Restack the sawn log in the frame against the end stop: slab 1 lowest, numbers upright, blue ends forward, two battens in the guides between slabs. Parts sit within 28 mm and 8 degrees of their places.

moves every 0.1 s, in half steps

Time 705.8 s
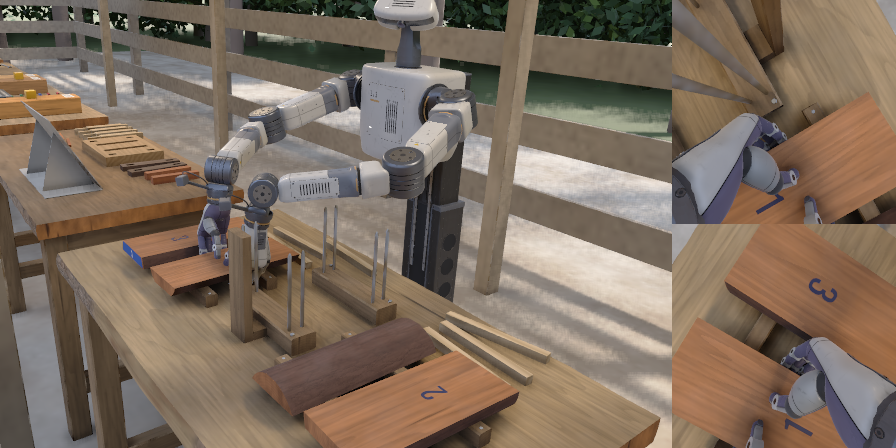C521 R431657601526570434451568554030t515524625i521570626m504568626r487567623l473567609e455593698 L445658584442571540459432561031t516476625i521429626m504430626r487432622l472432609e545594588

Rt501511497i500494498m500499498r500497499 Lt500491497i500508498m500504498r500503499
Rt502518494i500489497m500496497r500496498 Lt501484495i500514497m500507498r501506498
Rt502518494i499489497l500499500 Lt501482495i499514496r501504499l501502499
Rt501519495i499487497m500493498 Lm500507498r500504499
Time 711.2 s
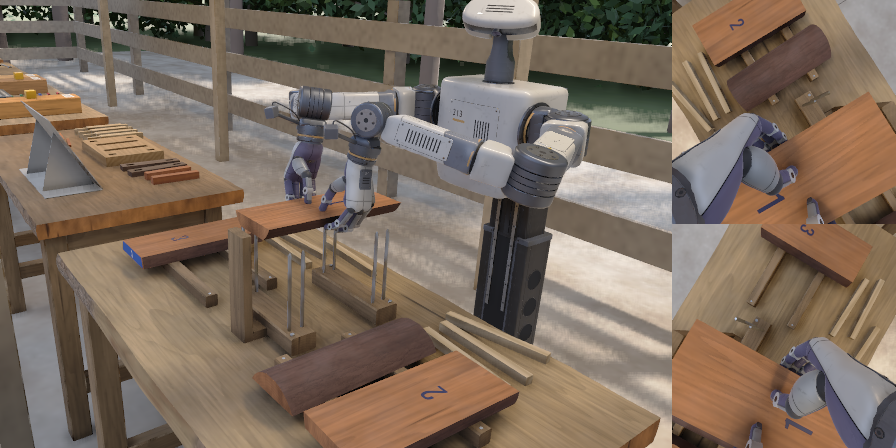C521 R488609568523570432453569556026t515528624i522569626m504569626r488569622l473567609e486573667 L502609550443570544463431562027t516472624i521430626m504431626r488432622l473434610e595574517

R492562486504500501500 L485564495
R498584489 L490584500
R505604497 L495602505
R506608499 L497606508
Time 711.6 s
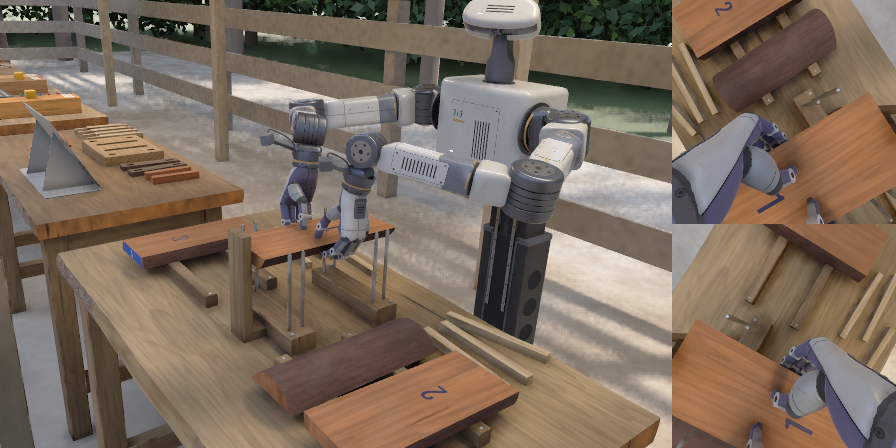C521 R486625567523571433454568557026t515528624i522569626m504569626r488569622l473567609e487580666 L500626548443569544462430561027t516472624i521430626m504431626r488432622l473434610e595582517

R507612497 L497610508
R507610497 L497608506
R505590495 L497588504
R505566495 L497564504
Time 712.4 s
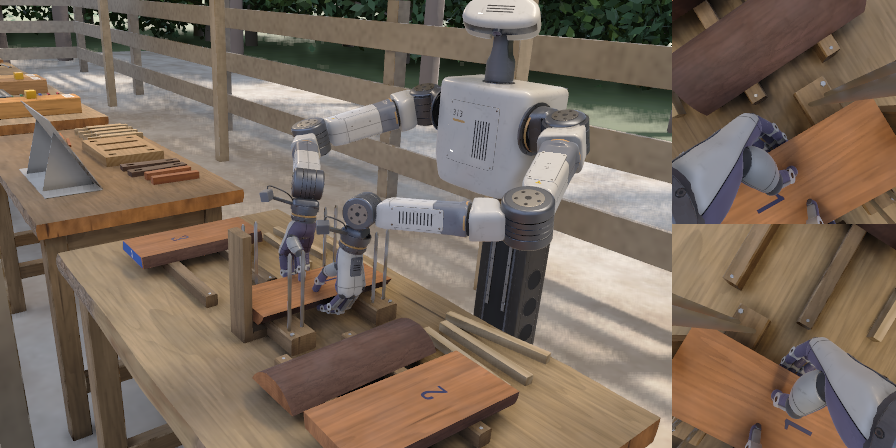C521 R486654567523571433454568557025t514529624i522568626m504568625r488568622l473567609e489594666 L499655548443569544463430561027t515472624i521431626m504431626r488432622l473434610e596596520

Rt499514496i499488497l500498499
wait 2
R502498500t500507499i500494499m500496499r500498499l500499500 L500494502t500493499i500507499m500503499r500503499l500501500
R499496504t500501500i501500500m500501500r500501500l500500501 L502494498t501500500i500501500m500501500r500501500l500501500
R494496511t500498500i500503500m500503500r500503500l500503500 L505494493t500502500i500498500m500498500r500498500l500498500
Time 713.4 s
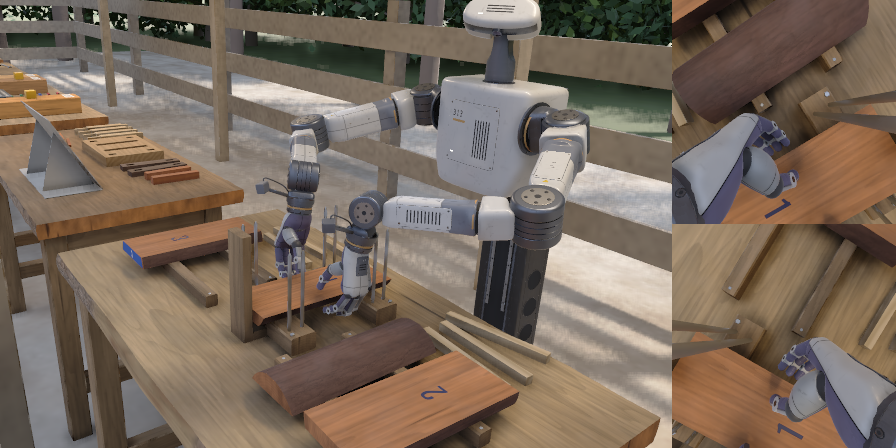C521 R483649571523571434453568557038t514522624i521574626m504574625r488574622l473575609e488591670 L503652543444570544463431562038t515478624i521425625m504425625r487426622l473426610e600594518

R505412519504482511500t501504500i500494500m500495500r500496500 L551460460488520500500t500496501i500505500m500504500l499502499
R524400512507466519500t501505499i500497499m500499499r500498500 L563464464480532501500t500500501m499500500r500502500l500501500
R539398509512454526500t501509498i500496499m500497499 L570472469474542500500t500493498i500504499m500502499
R548400506513448531500t500501500i500498500m500499500 L574478470469548501500t500500499i500501500m500502500
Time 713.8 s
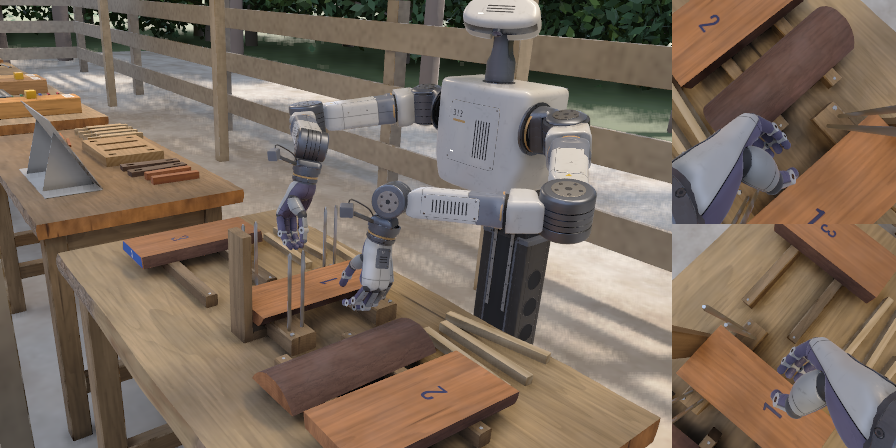C521 R486630575527577443434558548023t515530623i521567625m504569625r488569622l473571609e486581672 L515645536453575546477439576028t515474624i521432625m504430625r488431621l473429609e612588512

R550404504513448531500t500505499i500496500m500498500 L576482470467550501500t500501500
R554408505515448531500t499493502i500502501m500500501 L576486470467550501500t500504501
R560412506515446531500 L578488471468552499500
R568422507513446531500 L578490473468550499500
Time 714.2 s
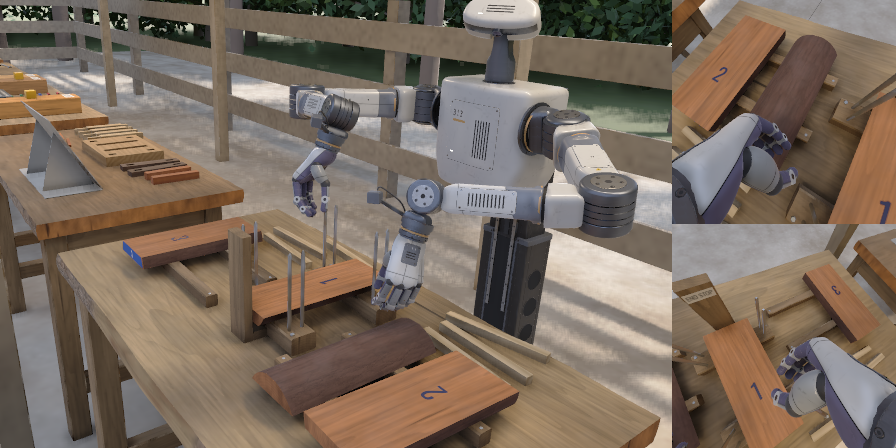C521 R497612577526588461410537523024t515528624i521567625m504568625r488568622l473571609e486568669 L531642529468585541508459591027t515474624i521433625m504432625r488431621l473429609e628583508

R573434510513446531500 L578494473469550501500
R585456512513448531500 L577500475469550501500
R597480514513448529500 L575504474467550501500
R607506516513448529500 L573510474468550499500
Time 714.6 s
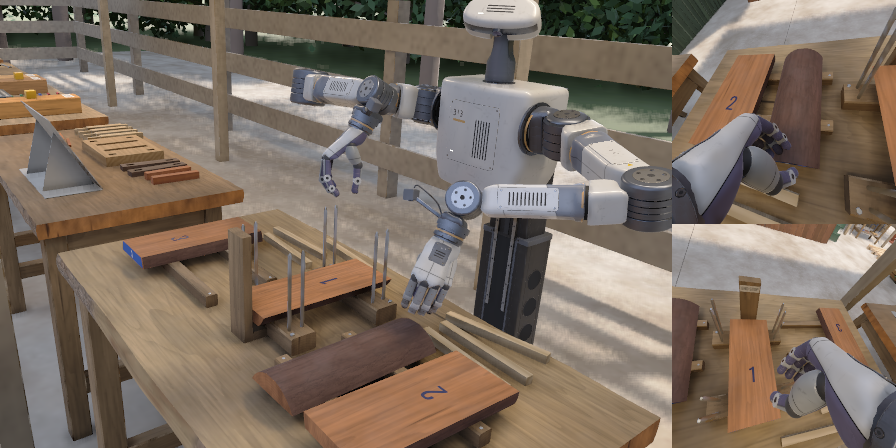C521 R514603580518596478402516490027t515526625i521568626m504568626r488568622l473571609e487559664 L547642523480593530540480589027t515474624i521433625m504432625r488431621l473429609e647580508

R611522517513448529500 L569518475468550499500
R607534516511452528500 L565530478469550501500
R595536516510456524500e529482436 L562540482469548501500
R571532512509466518500e527472450 L556550483471546501500
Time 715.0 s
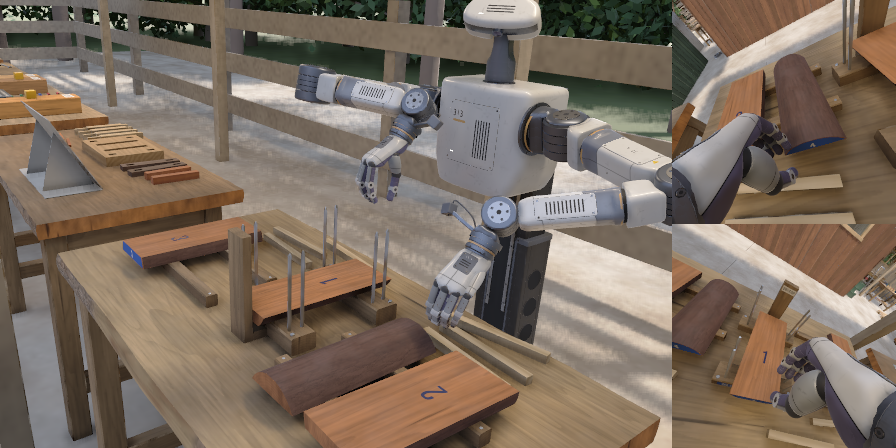C521 R535608584503599490409499458027t515526625i521568626m504568626r488568622l473571609e492555652 L561647518488598514569498573027t515474624i521433625m504432625r488431621l473429609e663579512

R547524508506478513500e525464462 L547552486472544499500
R524514504503490507500e516474478 L534546490478534500500
L521536493486524500500
L509522497494512501500
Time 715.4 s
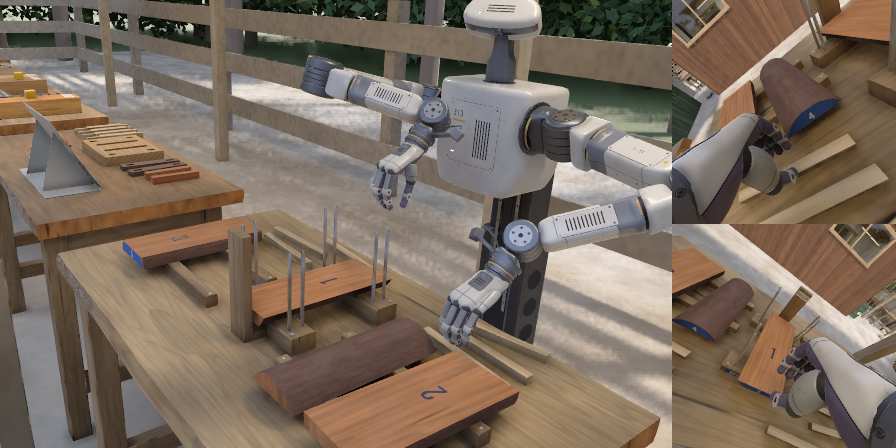C521 R541612585498600493414494449027t515526625i521568626m504568626r488568622l473571609e495550646 L569657516490599501585508553027t515474624i521433625m504432625r488431621l473429609e670579514

hold
L500500500
hold
hold
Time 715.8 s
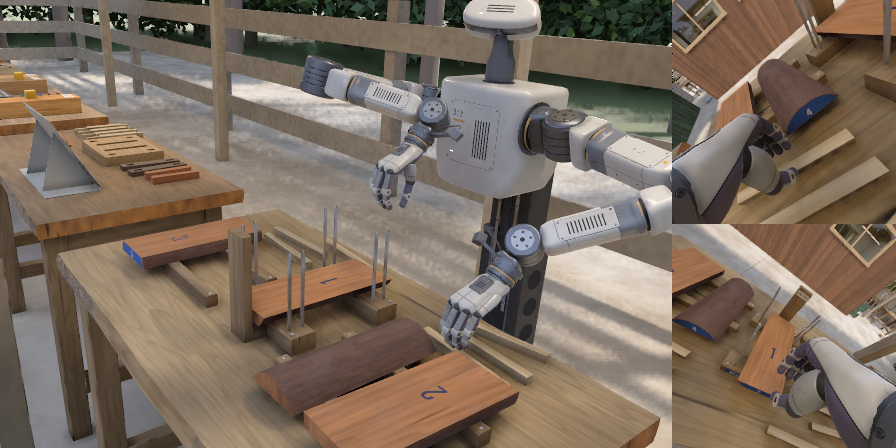C521 R541612585498600493414495449027t515526625i521568626m504568626r488568622l473571609e495550647 L569658515490599500586509551027t515474624i521433625m504432625r488431621l473429609e671579515

L500514500
L500526500500498500500
L500534500
L500532500
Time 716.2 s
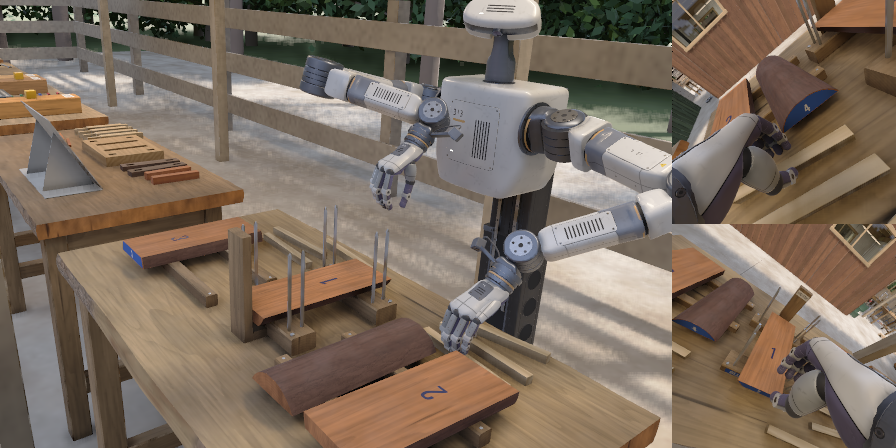C521 R541612585498600493414495449027t515526625i521568626m504568626r488568622l473571609e495550647 L569662515490599500585509552027t515474624i521433625m504432625r488431621l473429609e669580514

L500530500
L500526500
L502516500
hold
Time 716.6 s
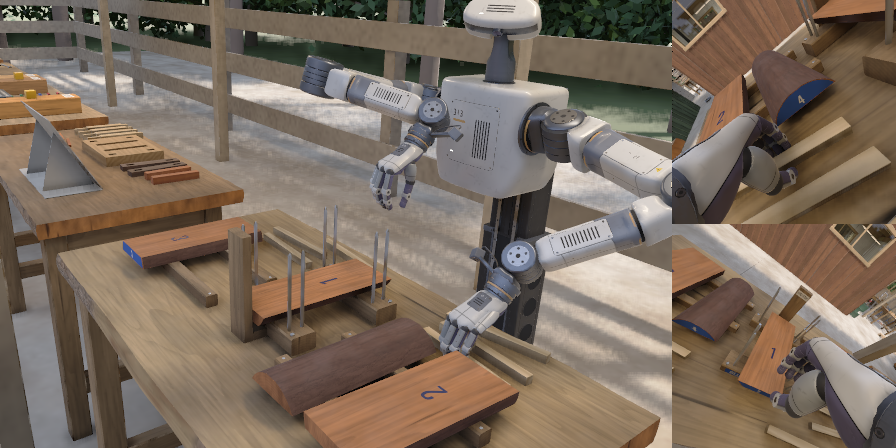C521 R541612585498600493414495449027t515526625i521568626m504568626r488568622l473571609e495550647 L569667515489599500585509552027t515474624i521433625m504432625r488431621l473429609e668582514

hold
L500502500t500496500i500505500m500505500r500505500l500505500
hold
Lt500496500i500505500m500505500r500505500
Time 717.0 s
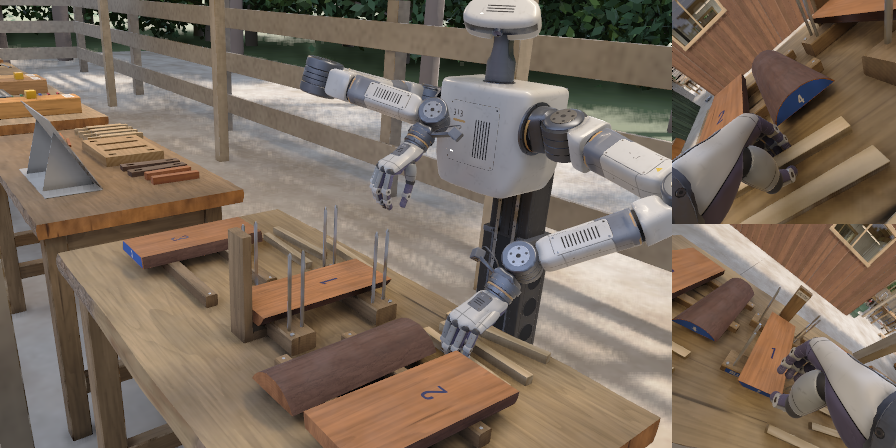C521 R541612585498600493414495449027t515526625i521568626m504568626r488568622l473571609e495550647 L570667515490599500585509552020t515471624i521436625m504436625r488436621l473434609e668582514

Lt500496500i500505500m500505500r500505500l500505500
Lt500496500
Lt500498500i500501500m500500499r500506500l500506500
Lt501491497i499504498m500501499r500501500
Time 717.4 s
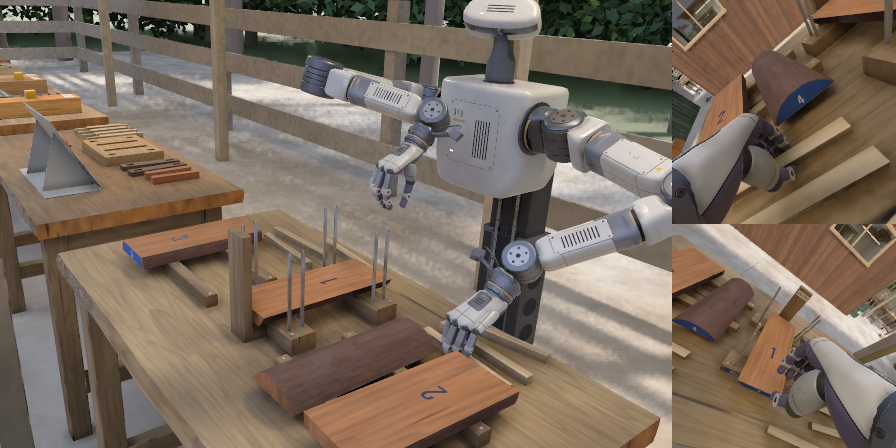C521 R541612585498600493414495449027t515526625i521568626m504568626r488568622l473571609e495550647 L570667515490599500585509552018t515471625i521439626m504438625r487439622l473439609e668582514

Lt501485495i499507497m500502498r500502499
Lt501483494i499508497m500504499r500503499
Lt501484495i500509497l500501500
Lr501502499
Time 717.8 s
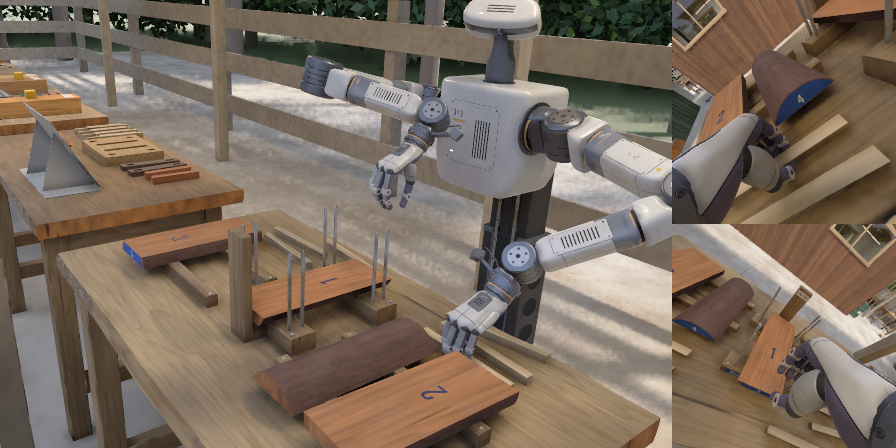C521 R541612585498600493414495449027t515526625i521568626m504568626r488568622l473571609e495550647 L570667515490599500585509552015t516469624i521439625m504439625r487440622l472441609e668582514

Lr501503499
hold
hold
L492476499
L482448497
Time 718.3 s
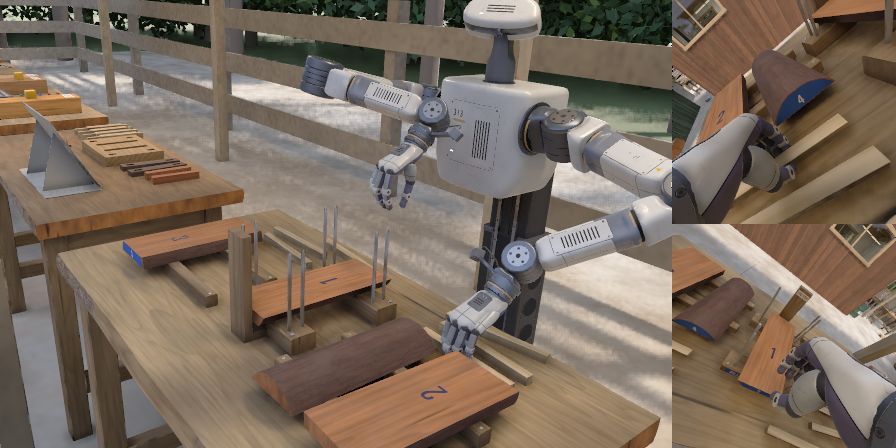C521 R541612585498600493414495449027t515526625i521568626m504568626r488568622l473571609e495550647 L569666515490599500585509552015t516469624i521439625m504439625r488440622l473441609e668582514

L470416495498500500500
L465400494
L459388493e489472492
L457388493500498500500
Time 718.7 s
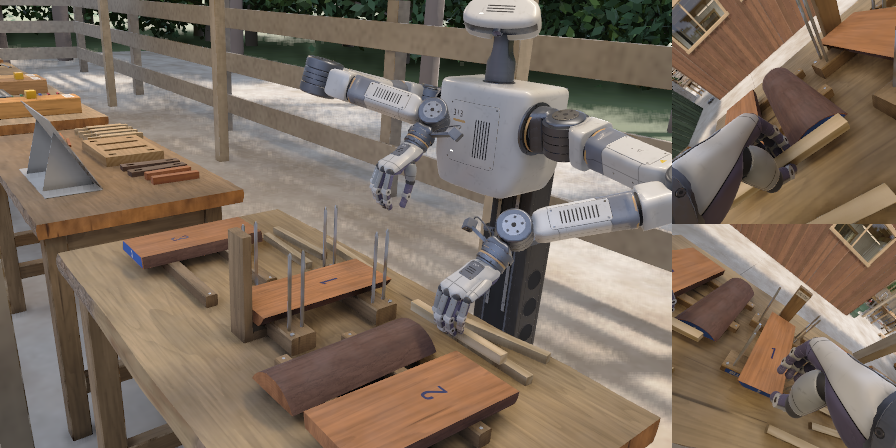C521 R541612585498600493414495449027t515526625i521568626m504568626r488568622l473571609e495550647 L562647514490599500585509552015t516469624i521439625m504439625r488440622l473441609e667577513

L454388494
L452392494t499485495r500502499
L447394491
L443394490500500502500
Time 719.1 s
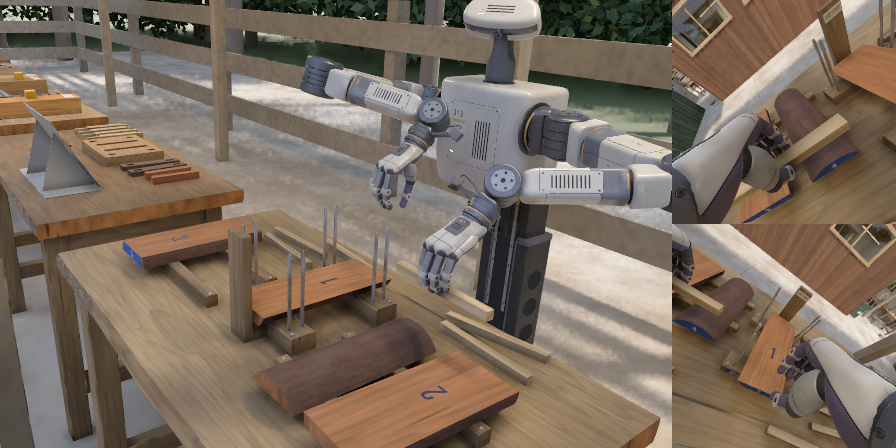C521 R541612585498600493414495449027t515526625i521568626m504568626r488568622l473571609e495550647 L553625513490599500585509553015t516469624i521439625m504439625r488440622l473441609e661573510

L435402489
L425410487e423470485
L411440485e409470487
L399468483
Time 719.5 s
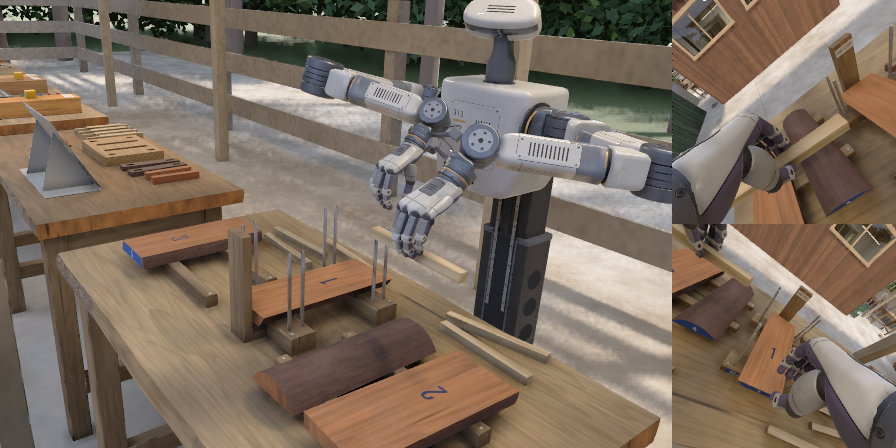C521 R541612585498600493414495449027t515526625i521568626m504568626r488568622l473571609e495550647 L538607510489599500585510553015t516469624i521439625m504439625r488440622l473441609e646568507

L392498482498498500500
L388512481
L388522481
L394524482
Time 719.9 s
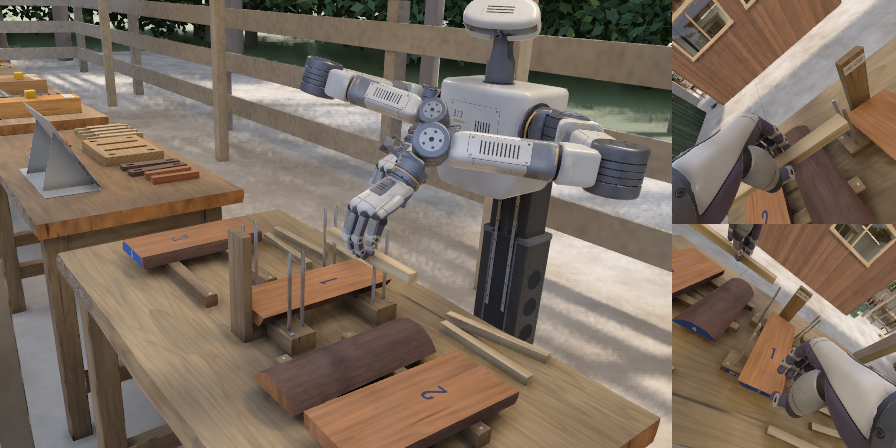C521 R541612585498600493414495449027t515526625i521568626m504568626r488568622l473571609e495550647 L515608506490599499584509553015t516469624i521439625m504439625r488440622l473441609e624567507

L415522486
L439520490
L469512493
hold
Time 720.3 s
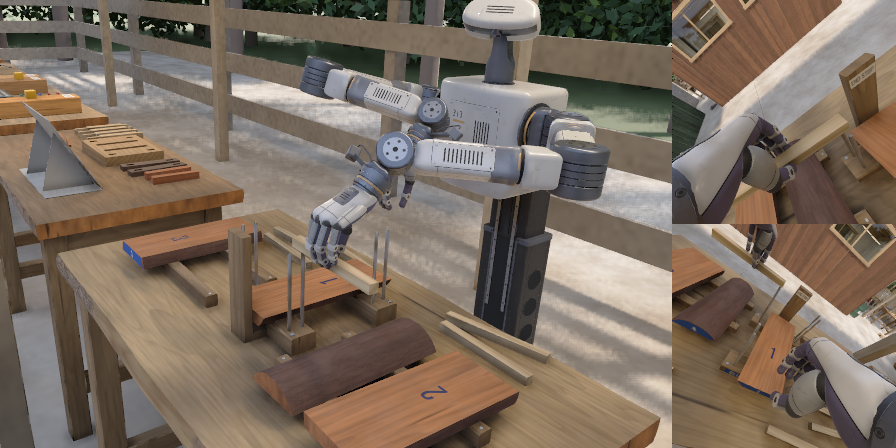C521 R541612585498600493414495449027t515526625i521568626m504568626r488568622l473571609e495550647 L502612504490599499584509553015t516469624i521439625m504439625r488440622l473441609e611569510

hold
L502500500500500502500
hold
Lt498485495m500504498
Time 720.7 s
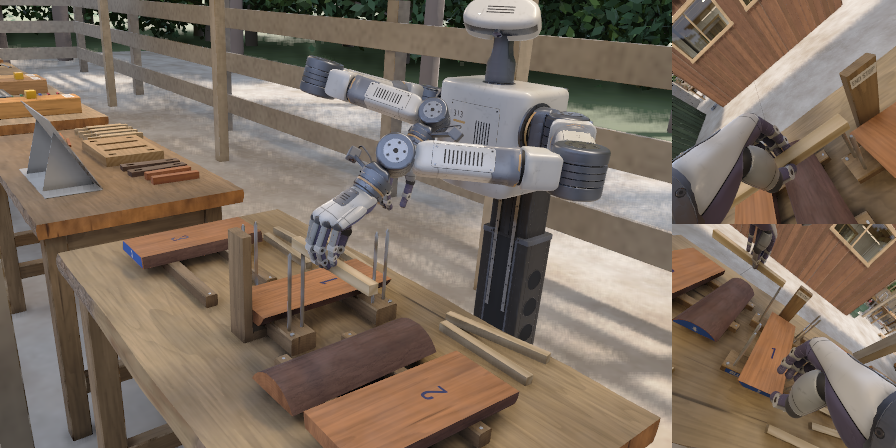C521 R541612585498600493414495449027t515526625i521568626m504568626r488568622l473571609e495550647 L502612504489599499584510553015t516469624i521439625m504439625r488440622l473441609e611569510

B500496500
B501487501
B501473501
B500459501
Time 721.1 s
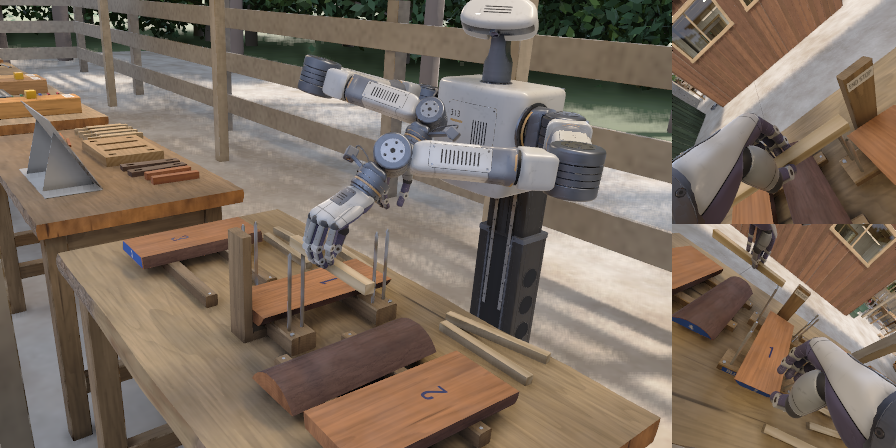C521 R538612588498600493414495449027t515526625i521568626m504568626r488568622l473571609e492550651 L500612507488599499584510553015t515469624i521439625m504439624r487440622l472441609e608569514

B500448501
B500441502
B500439502
R502500498500498500500 B501441502
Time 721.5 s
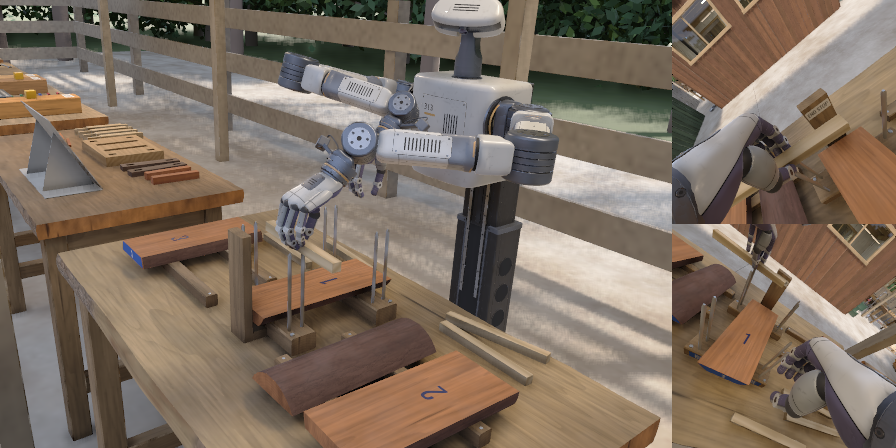C521 R524612608498600493415495448027t515526625i521568626m504568626r488568622l473571609e478550670 L485612528489599499584510554015t515469624i521439625m504439624r487440622l472441609e595569534

R503500496 B500445502
B499455502
B500465501
B501479501
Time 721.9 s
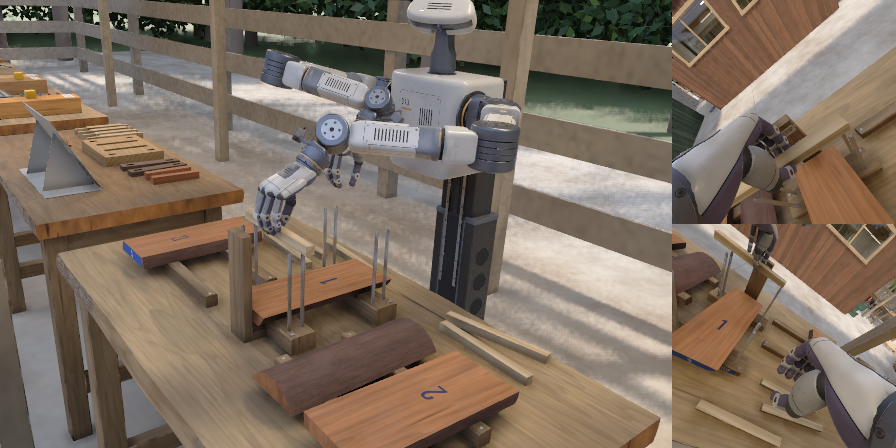C521 R512612625499600492415495447027t515526625i521568626m504568626r488568622l473571609e466550686 L473612544489599498583510554015t515469624i521439625m504439624r487440622l472441609e583569550

hold
hold
hold
hold
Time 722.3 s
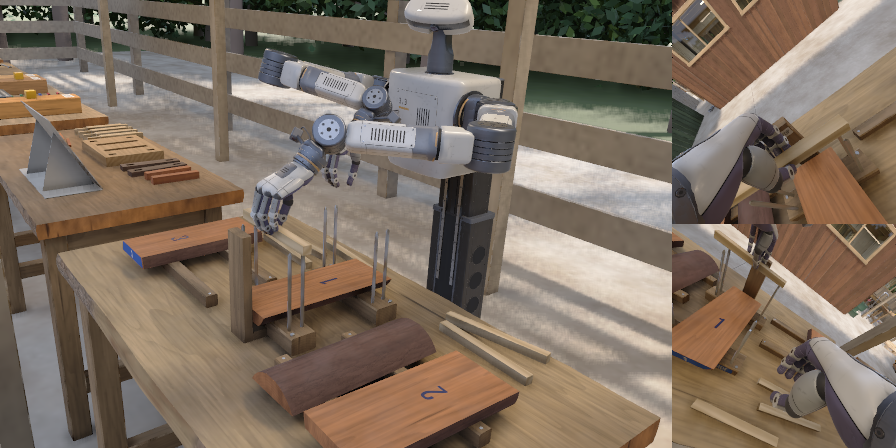C521 R511612625498600493415495447027t515526625i521568626m504568626r488568622l473571609e464550687 L473612543489599499583510554015t515469624i521439625m504439624r487440622l472441609e582569551

hold
hold
hold
hold
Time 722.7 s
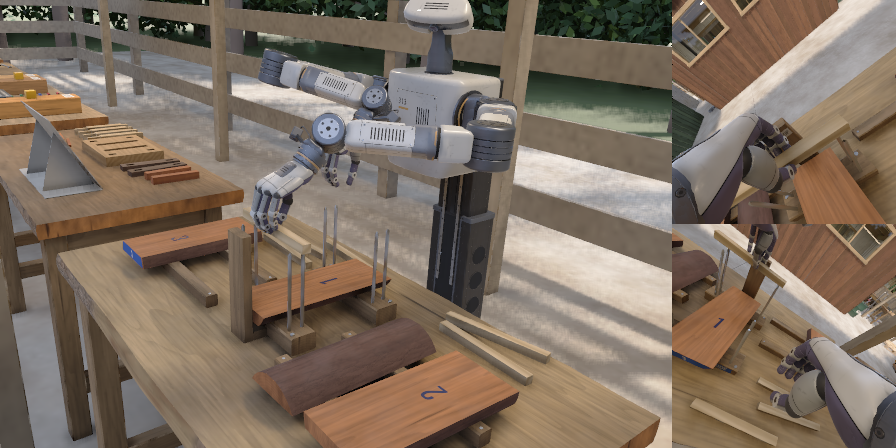C521 R511612626499600493415495447027t515526625i521568626m504568626r488568622l473571609e464550687 L472612544489599499583510554015t515469624i521439625m504439624r487440622l472441609e582569552

hold
hold
hold
R501526504
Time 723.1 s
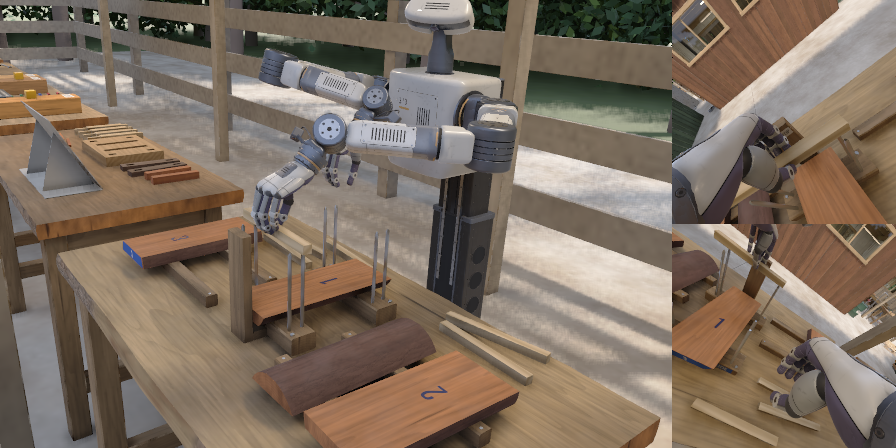C521 R511612625498600493415495447027t515526625i521568626m504568626r488568622l473571609e464550687 L473612544489599499583510554015t515469624i521439625m504439624r487440622l472441609e582569552

R505554505
R509584508
R510602510
R513614516
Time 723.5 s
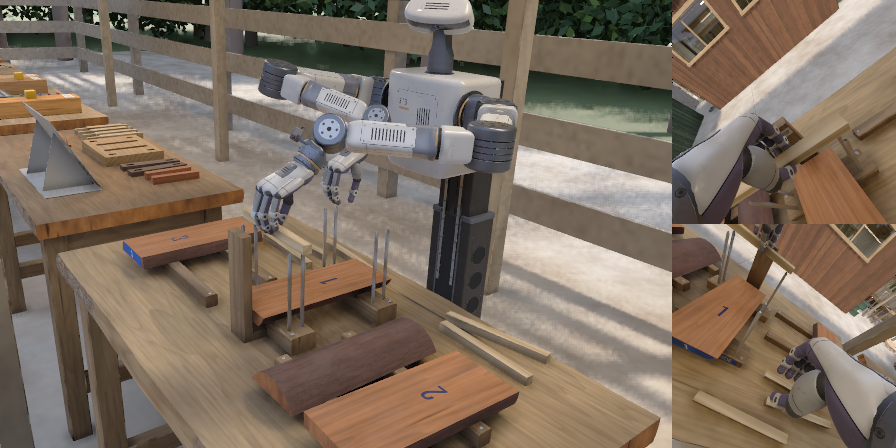C521 R512627627498600493415495447027t515526625i521568626m504568626r488568622l473571609e464559683 L473612544489599499583510554015t515469624i521439625m504439624r487440622l472441609e582569552

R515614519
R522612524
R526604529
R520582524
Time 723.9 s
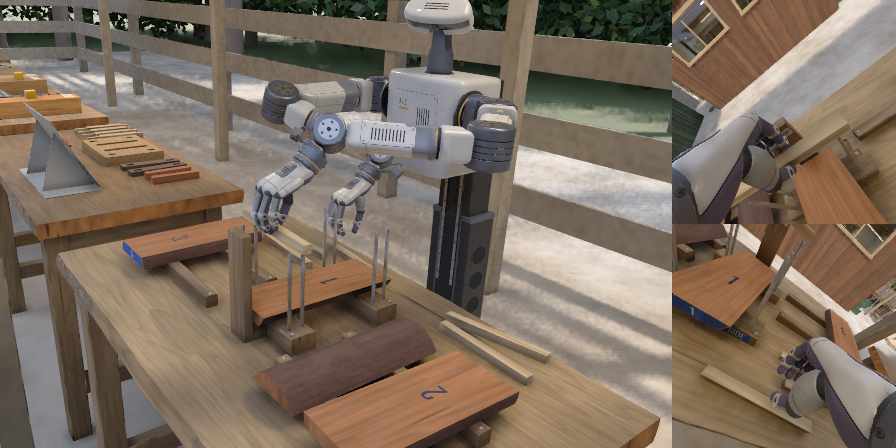C521 R516649631499600493415495447027t515526625i521568626m504568626r488568622l473571609e467574677 L473612544489599499583510554015t515469624i521439625m504439624r487440622l472441609e582569552

R512560514
R505530507
R502510502
hold
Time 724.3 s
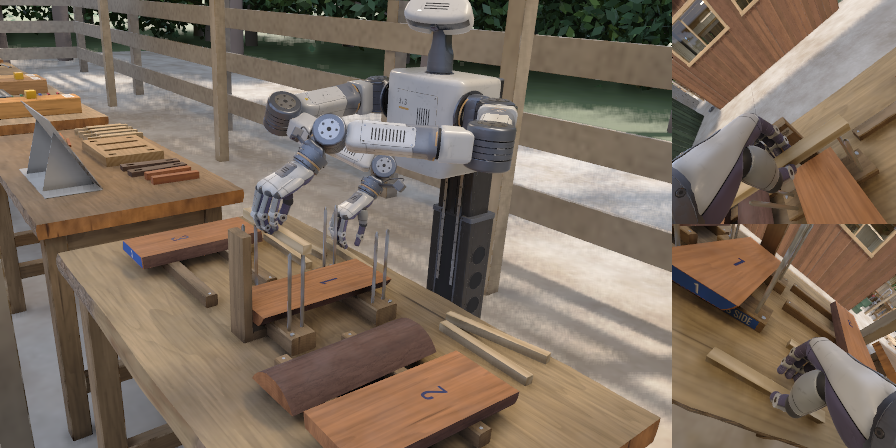C521 R518658633499600493415495447027t515526625i521568626m504568626r488568622l473571609e468580676 L473612544489599499583510554015t515469624i521439625m504439624r487440622l472441609e582569552

hold
R500504500 L495508505
R498510500 L490516510
R498514500 L490522512500498500500
R498516500 L492524509t498486496i500508498m501504499r500503499l499501500
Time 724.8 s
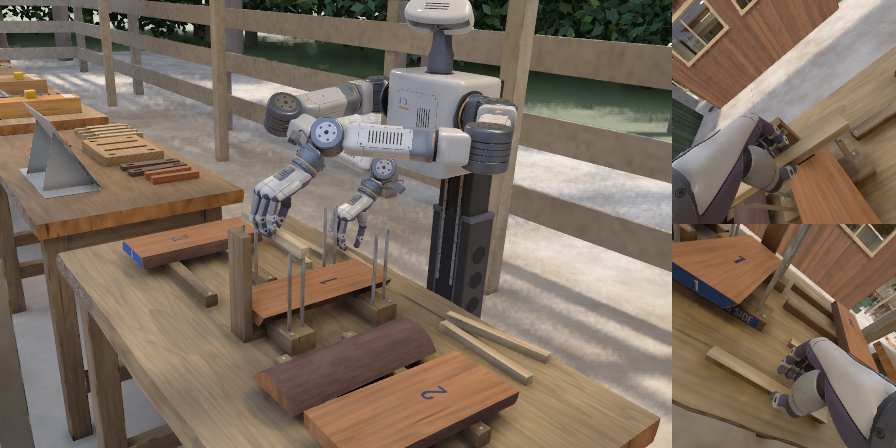C521 R518659633498600493415495447027t515526625i521568626m504568626r488568622l473571609e468581676 L471615546489599499583510555015t515469624i521439625m504439624r487440622l472441609e581570552

R500516500 L497528506
R500516500 L500536502
R500514502 L500552500
R498514502 L500570500
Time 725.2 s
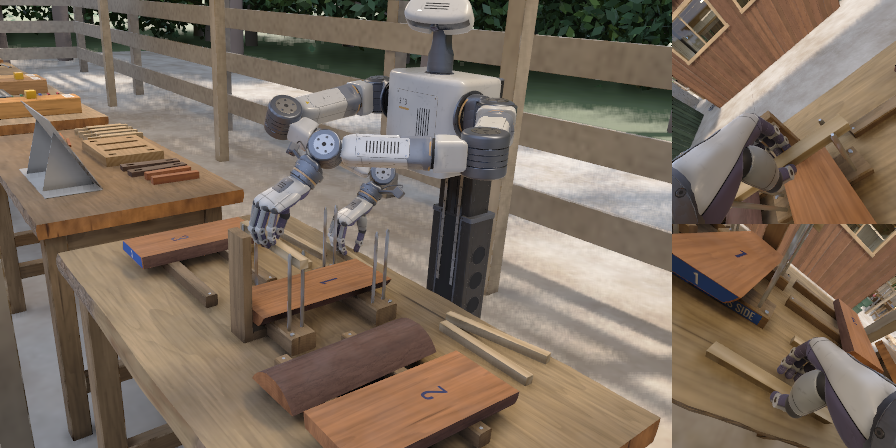C521 R518662633498600493415495447027t515526625i521568626m504568626r488568622l473571609e469582676 L471622546488599499583510555015t515469624i521439625m504439625r487440622l471442609e580574552

R498514500500502500500 L500590498
R500514498 L500600498
R500514500 L500596500
R500512500 L500580500
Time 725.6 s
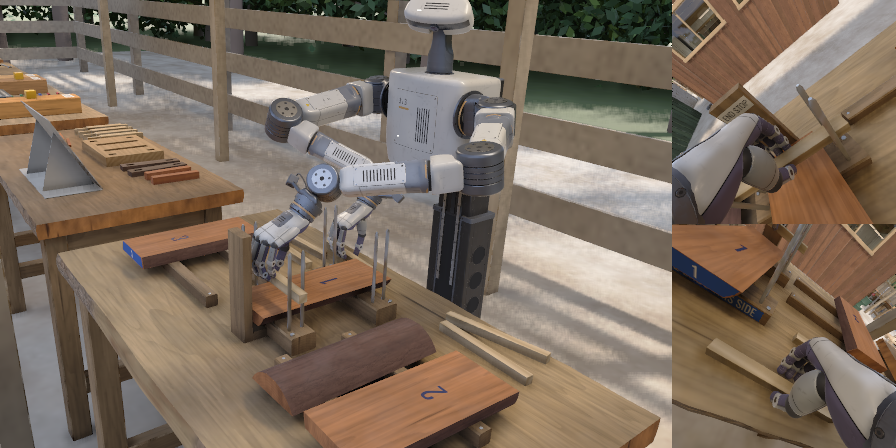C521 R518665633498600493415495448027t515526625i521568626m504568626r488568622l473571609e469584675 L471641546489599499583510555015t515470624i521439625m504439625r487440622l471442609e579582553

R500510502 L500554502
R502508502 L502536502
R500506500 L502516500
hold
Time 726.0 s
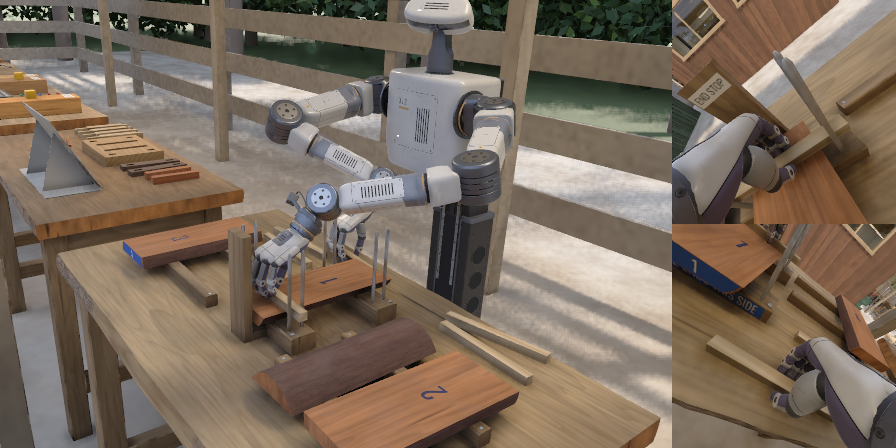C521 R518667634498600493415495448027t514526625i521568626m504568626r488568622l473571609e469585675 L471650546488599499583510555015t515469624i522439626m504439625r487440622l471442609e578586554

hold
Rt501506500i500494500m500494500r500495500l500495500 Lt499489497i499506498m500503499l501500500
R500502500 Lt500496499i500502499m500501499r500501500
Rt501507500i500494500m500494500r500495500l500495500 L500500500t500501500i500499500m500499500r500499500l500499500
